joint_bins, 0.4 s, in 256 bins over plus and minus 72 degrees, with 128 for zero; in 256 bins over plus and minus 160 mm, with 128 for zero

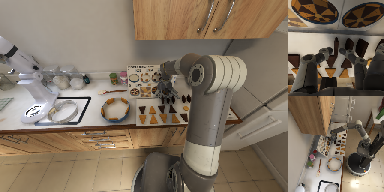R joints -5 27 10 98 -27 66 78, 605 112 73, 1 -5 -100, 24 -97 5, 20, tips 0 -23 176, 30 125 157, 0 21 178, -30 124 157. Torso joints 740. Base. Head 11 47. Camera 18 171 695, 67 13 -73, 18 -98 0

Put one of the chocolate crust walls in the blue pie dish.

128 129 128 128 128 127 128 34 128 128 128 128 128 128 128 128 128 128 128 128 128 128 128 128 128 128
